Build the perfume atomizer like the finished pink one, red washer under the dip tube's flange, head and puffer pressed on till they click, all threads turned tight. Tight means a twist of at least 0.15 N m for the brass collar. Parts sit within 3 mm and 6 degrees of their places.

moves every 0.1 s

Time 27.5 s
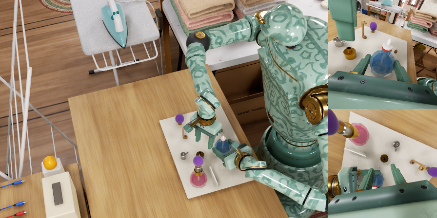C549 R521849511495600493423501564047e519789585 L538863520452538579586500551065e627841440

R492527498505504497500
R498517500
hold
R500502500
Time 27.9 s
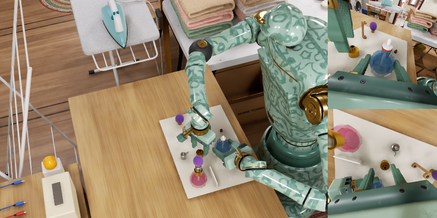C549 R517858510500600500427500568047e521794581 L538863520452538579586500551065e627841440

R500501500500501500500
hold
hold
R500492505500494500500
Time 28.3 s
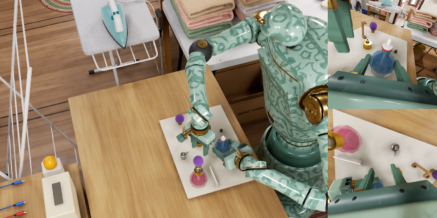C549 R517858510500600500428500569047e521794581 L538863520452538579586500551065e627841440

R500485512500486500500
R500487521500475500500
R500494528500466500500
R500500531500462499500
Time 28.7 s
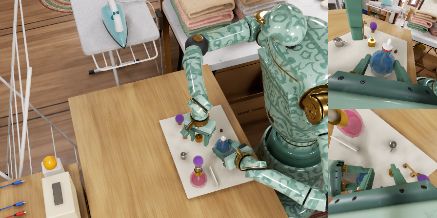C549 R517853518500600500409500541047e516793590 L538863519452538579586500551065e627841440

R500505529500465499500
R500512519500477500500
R500517508500491500500
R500513502501498500500
